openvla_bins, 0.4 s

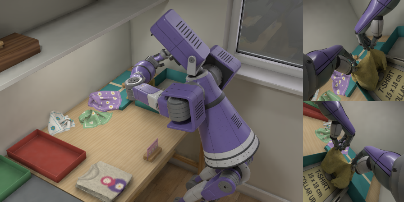R -2 -172 2276, -16 82 56, -98 -17 -2, 0, tips 15 52 121, 21 63 125, 4 52 123, -12 55 121. L -64 -125 2207, -9 75 66, 53 59 -60, 0, tips 17 -44 124, 23 -57 125, 5 -54 126, -13 -50 122. Base. Camera 1281, 0 -83 -55

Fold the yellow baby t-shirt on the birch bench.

149 145 123 128 130 125 0 128 128 128 128 128 128 128 128 128 128 128 128 148 145 123 124 129 126 0 128 128 128 128 128 128 128 128 128 128 128 128 128 128 128
